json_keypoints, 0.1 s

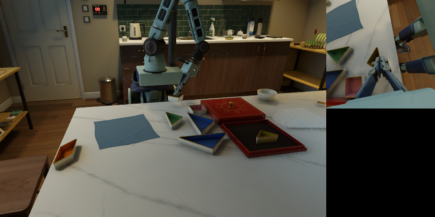R 242 89 72, 12 -50 -86, -99 -11 -7, 2. Base. Camera 1358 -216 477, -90 18 -40, 20 98 0
{"arm": {"points": [228.3, 148.9, 174.7, 253.2, 89.7, 72.8, 231.8, 87.4, 71.2]}, "base": [0.0, 0.0, 0.000]}

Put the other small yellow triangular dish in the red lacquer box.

{"arm": {"points": [241.6, 155.2, 203.7, 271.1, 98.0, 102.0, 251.6, 94.0, 100.5]}, "base": [-0.1, 0.1, 0.000]}
